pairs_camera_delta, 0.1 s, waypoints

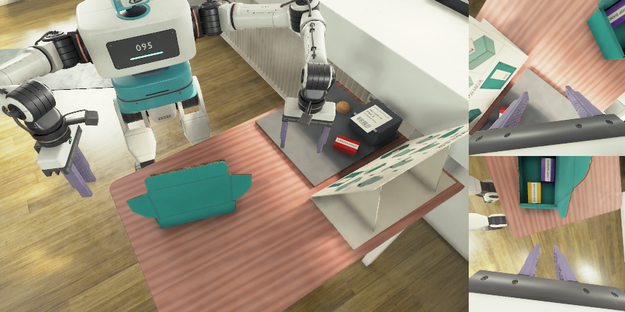R -357 71 779, 6 66 74, 11 74 -67, 34. L 200 -32 960, 2 60 80, -98 -14 13, 97. Base. Camera 1608, -3 -60 -80

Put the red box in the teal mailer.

R: position x=+1 y=+0 z=+1 rotation rx=+0.0 ry=+0.1 rz=+0.2 | L: position x=+37 y=-10 z=+11 rotation rx=+2.8 ry=+3.3 rz=+2.7 | base forward=+0 left=+0 turn_left=+0.0
